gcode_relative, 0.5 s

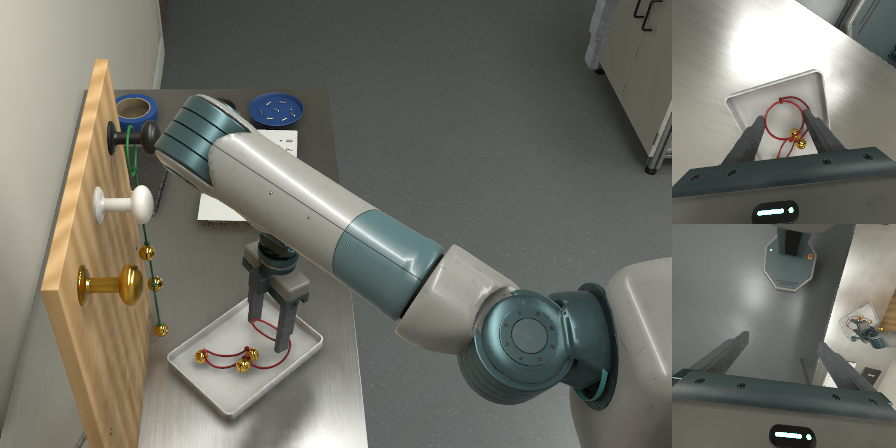R 442 10 627, 0 0 -100, 0 100 0, 128. L 469 510 35, -7 10 -99, -82 -57 0, 72. Camera -453 507 1221, 71 -8 -70, -7 -100 5

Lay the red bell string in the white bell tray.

T2 G91 G1 X0.7 Y-1.5 Z-6.8 A-1.8 B-1.5 C0.0 S66.3
